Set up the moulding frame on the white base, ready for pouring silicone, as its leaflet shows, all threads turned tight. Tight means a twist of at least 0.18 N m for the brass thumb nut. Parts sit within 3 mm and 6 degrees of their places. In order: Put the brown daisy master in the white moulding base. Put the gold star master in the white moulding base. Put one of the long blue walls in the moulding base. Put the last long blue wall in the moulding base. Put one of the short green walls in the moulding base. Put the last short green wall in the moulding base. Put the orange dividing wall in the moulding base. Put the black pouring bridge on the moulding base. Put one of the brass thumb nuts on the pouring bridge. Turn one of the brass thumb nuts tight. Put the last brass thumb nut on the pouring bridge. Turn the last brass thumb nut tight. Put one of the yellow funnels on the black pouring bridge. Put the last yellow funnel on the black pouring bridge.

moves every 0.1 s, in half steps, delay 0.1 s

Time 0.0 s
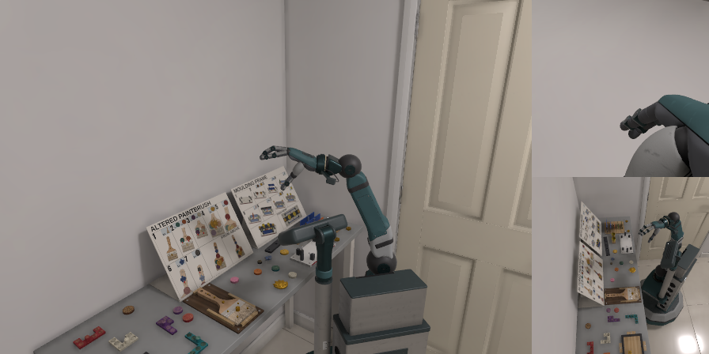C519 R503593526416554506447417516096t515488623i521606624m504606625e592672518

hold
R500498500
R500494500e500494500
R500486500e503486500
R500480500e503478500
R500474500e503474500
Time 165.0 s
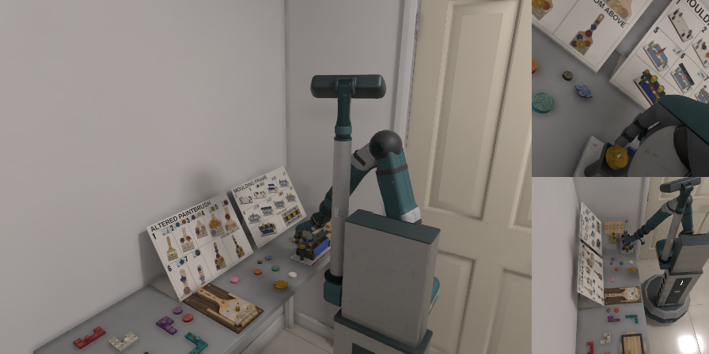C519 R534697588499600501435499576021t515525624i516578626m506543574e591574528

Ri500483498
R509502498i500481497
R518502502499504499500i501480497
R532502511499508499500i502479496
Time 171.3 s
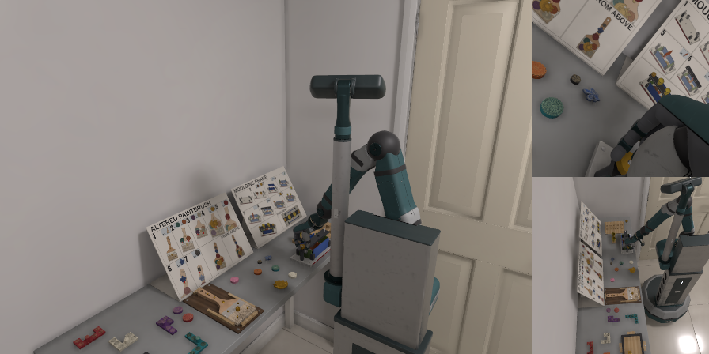C519 R531697585500600499434501575012t515525625i516560624m506543574e590575528

R511498533i486536499
R511498533i486536498
Ri485538498
Ri486538497
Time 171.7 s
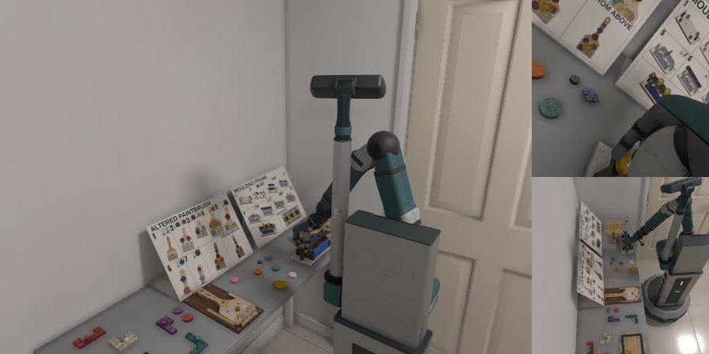C519 R532697589500600499435500576027t515525625i511591626m506543574e590575529

Ri500487500
R501498499i504472502
Ri504474501
R501500504500498500500i502487499
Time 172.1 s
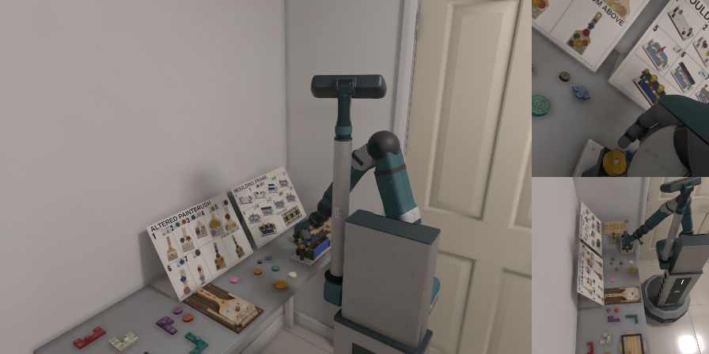C519 R532697590500600500435500576020t515525625i513577626m506543574e590575529

R498500507501498499500i501494499
R491500502501498499500
R482500492500494500500
R481500479500492500500
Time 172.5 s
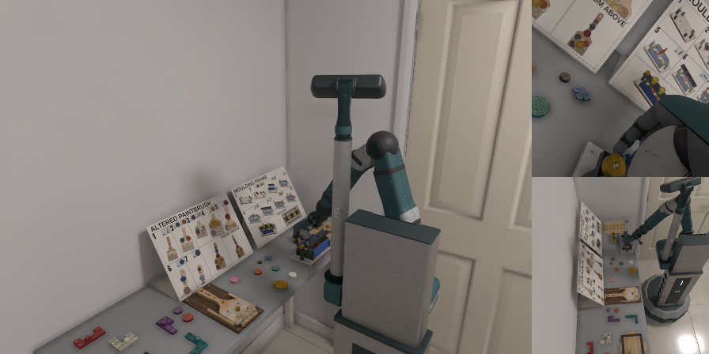C519 R530697590500600500433500574016t515525625i515569625m506543574e589575530

R490500471500494500500
R501498472500496500500
R510498475
R514500482
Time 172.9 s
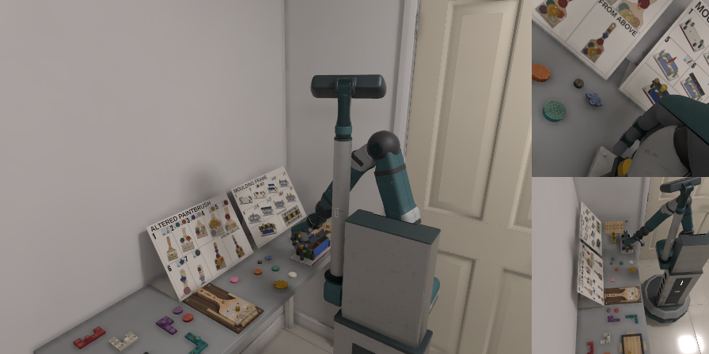C519 R530697584500600500431500572016t515525625i515569625m506543574e590574527

R515500489
R514500501500504500500
R514500515500506500500
R512500522500506500500
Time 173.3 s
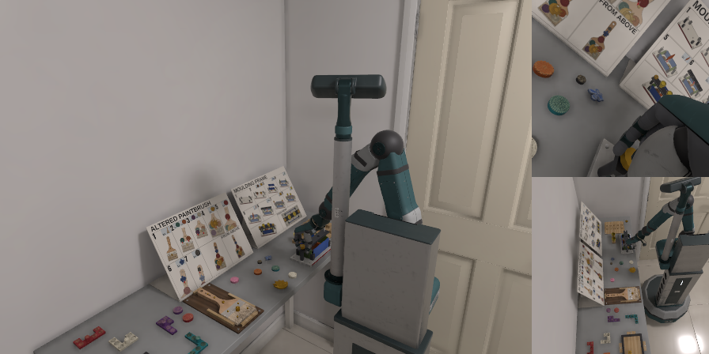C519 R533697584500600500432500574015t515525625i516568625m506543574e591574526

R510500523500506500500
R512500522
R513500523500504500500i496505501
R513500523i495507501
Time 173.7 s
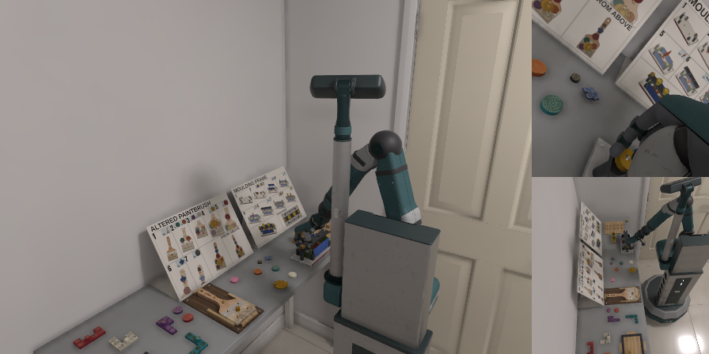C519 R533697586500600500433500575013t515525625i519562625m506543574e591574527

R515500522500504500500i494509501
Ri494510501
Ri493512501
Ri492513501
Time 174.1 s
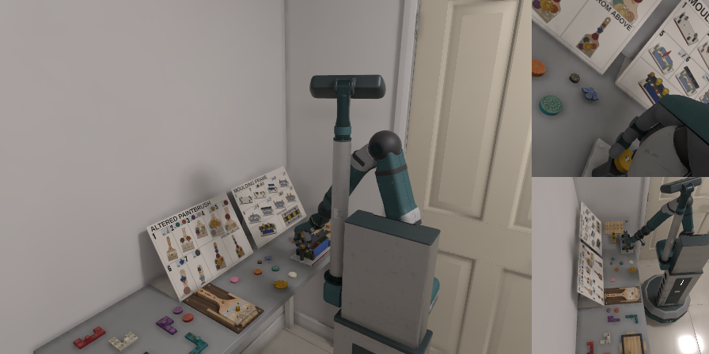C519 R532697586500600500433500575012t515525625i519562625m506543574e591574527

R514500525i491514501
R512500527500506500500i491515501
R512500527i490516501
Ri491518501
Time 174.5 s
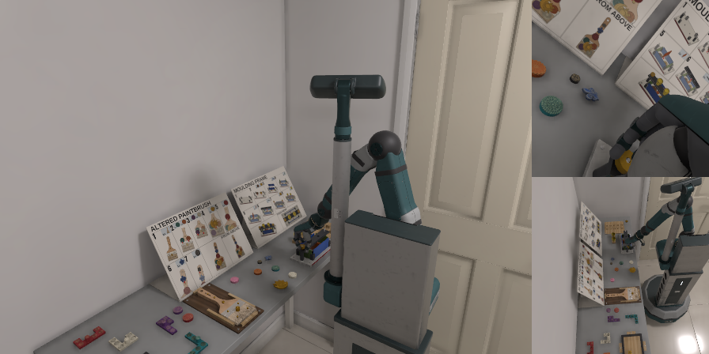C519 R532697586500600500434500575012t515525625i517561624m506543574e590574528

Ri490520501
Ri489521501
Ri489523501
R516500529i488524501
R513500532i488525500
R511500533i487527500
Ri487529500
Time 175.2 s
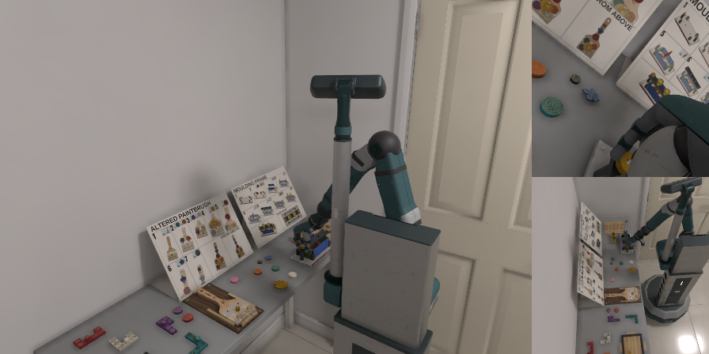C519 R531697586500600500434500575011t515525625i516560624m506543574e590575528

Ri487531500
Ri486533500
Ri486534499
R513498532i486536499
R511500533i486537498
Ri485538498
Ri485539497
hold
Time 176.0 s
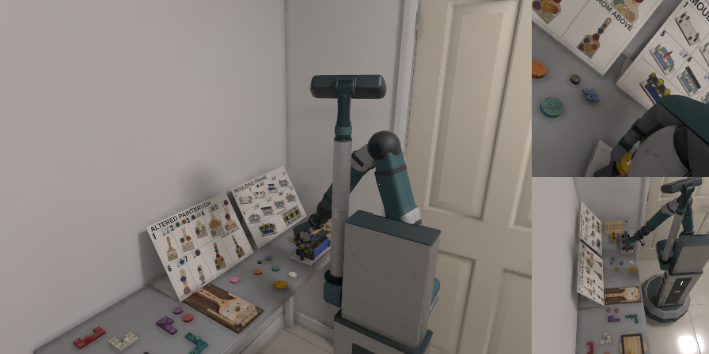C519 R531697586500600499434501575012t515525625i516560624m506543574e590575528

Ri485540497
hold
R510498529501504501500
R507498523501502501500i486541497
R502498514500500500500
